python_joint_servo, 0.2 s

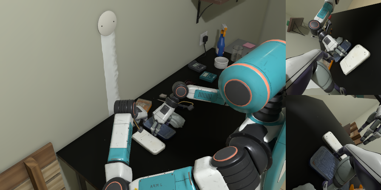R joints 42 39 -42 97 74 -69 -56, 526 -126 14, 19 -2 -98, 6 100 -1, 81, tips 14 -2 122, 23 95 122, 7 94 123, -8 28 65, -17 31 56. L joints 58 32 -51 102 69 -70 -43, 552 26 124, 34 0 -94, 0 100 0, 92, tips 15 6 122, 24 -100 120, 7 -101 123, -8 -31 78, -18 -32 70. Torso joints 339. Camera -84 690 959, 54 -60 -59, -75 -66 -1
right.servo_j([0.726, 0.685, -0.735, 1.690, 1.291, -1.202, -0.971])
right.gripper.move(0.081)
right.move_thumb(0.014, -0.002, 0.122)
right.move_index(0.023, 0.095, 0.122)
right.move_middle(0.007, 0.094, 0.123)
right.move_ring(-0.008, 0.028, 0.065)
right.move_little(-0.017, 0.031, 0.056)
left.servo_j([1.006, 0.560, -0.889, 1.783, 1.209, -1.218, -0.753])
left.gripper.move(0.092)
left.move_thumb(0.015, 0.006, 0.122)
left.move_index(0.024, -0.100, 0.120)
left.move_middle(0.007, -0.101, 0.123)
left.move_ring(-0.008, -0.031, 0.078)
left.move_little(-0.018, -0.032, 0.070)
torso.move(0.339)

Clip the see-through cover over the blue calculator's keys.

right.gripper.move(0.089)
right.move_thumb(0.015, -0.005, 0.122)
right.move_index(0.024, 0.100, 0.120)
right.move_middle(0.007, 0.098, 0.123)
right.move_ring(-0.009, 0.029, 0.069)
right.move_little(-0.017, 0.030, 0.063)
left.move_thumb(0.015, 0.007, 0.122)
left.move_index(0.024, -0.100, 0.121)
left.move_little(-0.018, -0.032, 0.071)
